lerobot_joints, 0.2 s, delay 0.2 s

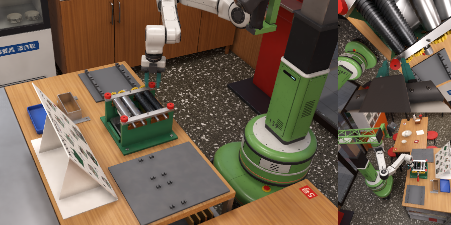R joints 72 87 -104 139 78 -83 6, 693 -75 971, 0 0 -100, 89 -46 0, 36. Torso joints 469. Base. Camera 1356 1221 1953, -40 -68 -61, -89 46 6
{"j1.pos": 71.9, "j2.pos": 87.4, "j3.pos": -103.9, "j4.pos": 139.3, "j5.pos": 77.7, "j6.pos": -83.1, "j7.pos": 6.0, "grip.pos": 38, "t1.pos": 468.5, "forward.pos": 0.0, "left.pos": 0.0, "turn_left.pos": 0.0}

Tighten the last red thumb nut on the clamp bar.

{"j1.pos": 71.0, "j2.pos": 90.7, "j3.pos": -106.6, "j4.pos": 139.2, "j5.pos": 77.7, "j6.pos": -78.8, "j7.pos": -44.6, "grip.pos": 38, "t1.pos": 473.0, "forward.pos": 0.1, "left.pos": 0.2, "turn_left.pos": 0.0}
